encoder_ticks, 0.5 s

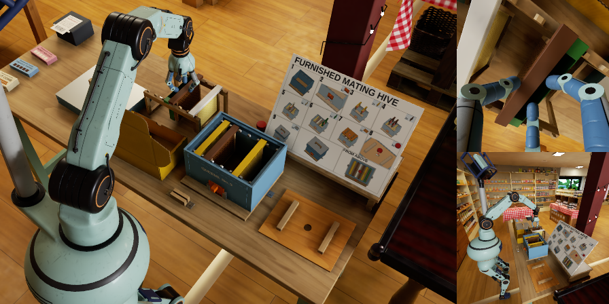R joints -21 42 78 -3 53 -75, 544 216 145, 0 0 -100, -14 99 0, 40, tips 0 -27 147, 25 14 146, -25 14 146. Torso joints 291. Base. Camera -295 -681 1284, 48 40 -78, 64 -77 0
1806,2531,2940,2013,2647,1194,40,0,-27,147,25,14,146,-25,14,146,291,0,0,2048

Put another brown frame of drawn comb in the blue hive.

1806,2533,2939,2010,2647,1197,31,0,-26,146,19,11,146,-18,11,146,291,0,0,2048
